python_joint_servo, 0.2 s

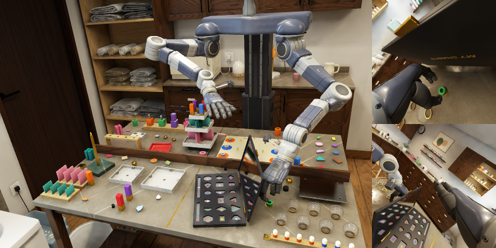R joints 24 97 -114 104 9 -35 98, 523 62 273, 36 30 -88, 68 57 47, 30, tips 55 104 75, 27 143 97, 4 153 102, -18 145 98, -40 123 85. L joints 56 55 -90 67 62 -38 -8, 593 275 52, 4 -1 -100, -94 35 -4, 41, tips 15 -19 124, 24 -75 126, 6 -75 125, -10 -40 66, -22 -39 59. Torso joints 715. Base. Camera 1480 515 752, -77 -50 -40, -51 86 -9
right.servo_j([0.419, 1.690, -1.989, 1.823, 0.160, -0.612, 1.718])
right.gripper.move(0.030)
right.move_thumb(0.055, 0.104, 0.075)
right.move_index(0.027, 0.143, 0.097)
right.move_middle(0.004, 0.153, 0.102)
right.move_ring(-0.018, 0.145, 0.098)
right.move_little(-0.040, 0.123, 0.085)
left.servo_j([0.975, 0.958, -1.575, 1.176, 1.081, -0.660, -0.139])
left.gripper.move(0.041)
left.move_thumb(0.015, -0.019, 0.124)
left.move_index(0.024, -0.075, 0.126)
left.move_middle(0.006, -0.075, 0.125)
left.move_ring(-0.010, -0.040, 0.066)
left.move_little(-0.022, -0.039, 0.059)
torso.move(0.715)
base.move(0.000, 0.000, 0.000)

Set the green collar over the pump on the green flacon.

right.servo_j([0.420, 1.690, -1.988, 1.825, 0.160, -0.613, 1.718])
right.move_little(-0.039, 0.123, 0.085)
left.servo_j([0.968, 0.931, -1.577, 1.145, 1.065, -0.627, -0.148])
left.move_little(-0.021, -0.039, 0.059)
